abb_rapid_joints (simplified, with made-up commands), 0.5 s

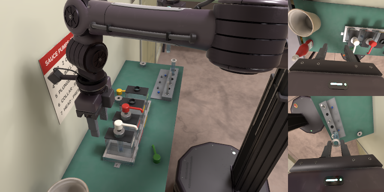R joints 132 47 -122 128 -74 22 -87, 379 -185 1020, -1 -1 -100, 96 -28 0, 26. L joints 125 62 -129 92 -82 15 -64, 484 406 994, 0 0 -100, 0 -100 0, 51. Torso joints 728. Base. Camera 277 792 1434, 17 -76 -63, -98 -22 0
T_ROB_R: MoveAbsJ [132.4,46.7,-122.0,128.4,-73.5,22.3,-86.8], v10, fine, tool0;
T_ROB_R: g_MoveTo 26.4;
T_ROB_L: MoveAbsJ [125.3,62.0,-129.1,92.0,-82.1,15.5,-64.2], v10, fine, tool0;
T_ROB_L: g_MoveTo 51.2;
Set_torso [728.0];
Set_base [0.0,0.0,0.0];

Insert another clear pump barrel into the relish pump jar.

T_ROB_R: MoveAbsJ [124.1,23.7,-115.0,112.4,-68.5,24.6,-85.3], v300, fine, tool0;
T_ROB_R: g_MoveTo 0.0;
T_ROB_L: MoveAbsJ [125.5,62.2,-129.1,92.2,-82.3,15.5,-64.3], v10, fine, tool0;
Set_base [0.0,0.1,0.0];
